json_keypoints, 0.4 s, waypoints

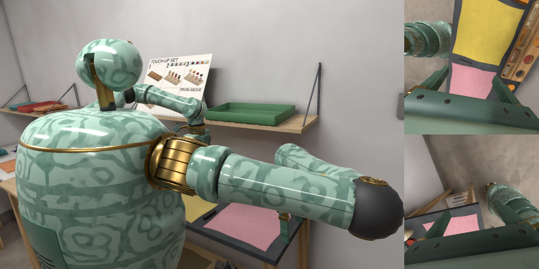R 343 -352 122, 0 -1 -100, -100 0 0, 100. L 431 45 217, 0 1 -100, 100 0 0, 100. Base. Camera -304 -580 613, 74 61 -28, 61 -79 -9
{"right": {"points": [342.5, -351.4, 241.6, 402.8, -352.7, 121.9, 283.1, -352.1, 121.4]}, "left": {"points": [431.1, 44.8, 336.6, 491.0, 45.6, 216.6, 371.2, 45.4, 216.6]}, "base": [0.0, 0.0, 0.000]}

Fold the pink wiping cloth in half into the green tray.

{"right": {"points": [385.9, -305.8, 235.8, 440.4, -306.8, 116.0, 332.6, -306.3, 115.5]}, "left": {"points": [439.1, 5.7, 301.0, 493.1, 6.4, 181.0, 385.3, 6.2, 180.9]}, "base": [-0.1, -0.3, 0.000]}
